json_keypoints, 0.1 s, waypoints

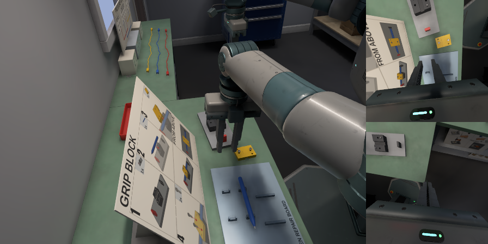R 536 -132 151, 0 0 -100, 32 -95 0, 3. L 526 296 104, 7 1 -100, -96 -27 -7, 30. Base. Camera 498 778 597, 22 -74 -64, -97 -21 -9
{"right": {"points": [536.6, -132.2, 271.3, 532.5, -121.3, 151.3, 540.0, -143.5, 151.3]}, "left": {"points": [517.0, 294.6, 224.0, 502.1, 289.3, 102.5, 549.7, 302.9, 106.2]}, "base": [0.0, 0.0, 0.000]}

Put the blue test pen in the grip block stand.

{"right": {"points": [536.5, -132.0, 271.4, 532.9, -122.5, 151.4, 539.5, -141.8, 151.4]}, "left": {"points": [477.4, 349.9, 223.0, 454.0, 343.2, 102.9, 501.7, 356.8, 103.1]}, "base": [0.2, -0.3, 0.000]}
